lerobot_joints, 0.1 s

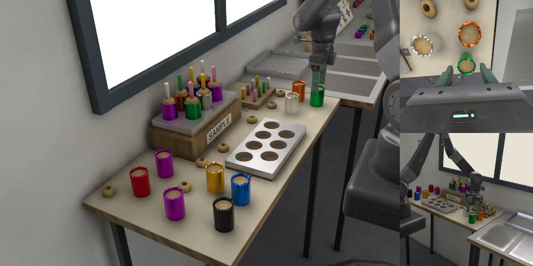R joints 39 39 95 0 46 -39, 374 -340 78, 0 0 -100, 0 -100 0, 64. Torso joints 424. Base. Camera 60 863 607, 48 -72 -50, -85 -52 -7
{"j1.pos": 39.1, "j2.pos": 39.4, "j3.pos": 94.8, "j4.pos": -0.3, "j5.pos": 46.0, "j6.pos": -38.9, "grip.pos": 59, "t1.pos": 424.2, "forward.pos": 0.0, "left.pos": 0.0, "turn_left.pos": 0.0}

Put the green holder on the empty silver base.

{"j1.pos": 39.2, "j2.pos": 41.8, "j3.pos": 95.5, "j4.pos": -0.3, "j5.pos": 42.8, "j6.pos": -39.0, "grip.pos": 59, "t1.pos": 424.2, "forward.pos": 0.0, "left.pos": -0.1, "turn_left.pos": 0.0}
